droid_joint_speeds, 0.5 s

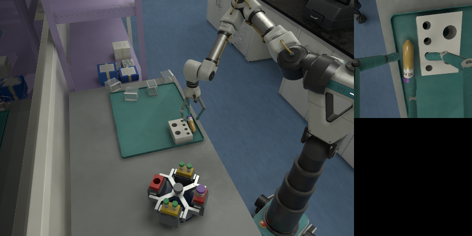R joints 52 119 -95 130 78 -48 74, 175 -586 96, 1 1 -100, 49 -87 -1, 56, tips 0 -35 199, 30 17 200, -30 17 199. Torso joints 444. Base. Camera 955 177 1054, -50 -56 -66, -75 66 1

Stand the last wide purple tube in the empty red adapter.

[0.01, 0.04, -0.18, -0.26, 0.15, 0.18, -0.30, 0.68, 0.000, 0.000, 0.000, 0.000, 0.000, 0.000, 0.000, 0.000, 0.000, 0.002, 0.000, 0.000, 0.000]
